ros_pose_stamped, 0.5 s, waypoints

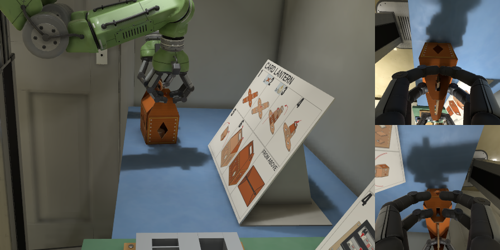R 354 -133 146, 0 17 -99, -100 0 0, 13, tips 18 -18 128, 18 11 127, -18 16 127, -18 -16 128. L 354 47 135, 1 -31 -95, 100 0 1, 0, tips 18 9 130, 18 -4 130, -18 -7 131, -18 9 131. Base. Camera 143 -1179 436, 24 92 -31, 97 -23 6
right_pose: {position: {x: 0.3545, y: -0.1327, z: 0.1460}, orientation: {x: -0.706, y: 0.703, z: 0.061, w: 0.059}}
right_gripper: {position: 0.0131}
right_thumb: {thumb_x: 0.0184, thumb_y: -0.0181, thumb_z: 0.1284}
right_index: {index_x: 0.0184, index_y: 0.0110, index_z: 0.1273}
right_middle: {middle_x: -0.0184, middle_y: 0.0157, middle_z: 0.1274}
right_ring: {ring_x: -0.0184, ring_y: -0.0160, ring_z: 0.1277}
left_pose: {position: {x: 0.3544, y: 0.0472, z: 0.1349}, orientation: {x: 0.697, y: 0.700, z: -0.108, w: 0.114}}
left_gripper: {position: 0.0000}
left_thumb: {thumb_x: 0.0182, thumb_y: 0.0090, thumb_z: 0.1299}
left_index: {index_x: 0.0184, index_y: -0.0040, index_z: 0.1302}
left_middle: {middle_x: -0.0184, middle_y: -0.0071, middle_z: 0.1308}
left_ring: {ring_x: -0.0184, ring_y: 0.0090, ring_z: 0.1305}
base: {forward: 0.0000, left: 0.0000, turn_left: 0.000}

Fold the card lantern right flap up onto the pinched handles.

right_pose: {position: {x: 0.3541, y: -0.0932, z: 0.1503}, orientation: {x: -0.705, y: 0.702, z: 0.074, w: 0.073}}
right_gripper: {position: 0.0220}
right_thumb: {thumb_x: 0.0184, thumb_y: -0.0180, thumb_z: 0.1296}
right_index: {index_x: 0.0184, index_y: 0.0192, index_z: 0.1306}
right_middle: {middle_x: -0.0184, middle_y: 0.0193, middle_z: 0.1304}
right_ring: {ring_x: -0.0184, ring_y: -0.0193, ring_z: 0.1305}
left_pose: {position: {x: 0.3543, y: 0.0471, z: 0.1348}, orientation: {x: 0.697, y: 0.700, z: -0.108, w: 0.114}}
left_thumb: {thumb_x: 0.0182, thumb_y: 0.0072, thumb_z: 0.1287}
left_index: {index_x: 0.0184, index_y: -0.0020, index_z: 0.1291}
left_middle: {middle_x: -0.0184, middle_y: -0.0030, middle_z: 0.1288}
left_ring: {ring_x: -0.0184, ring_y: 0.0049, ring_z: 0.1286}
base: {forward: 0.0001, left: 0.0000, turn_left: 0.000}
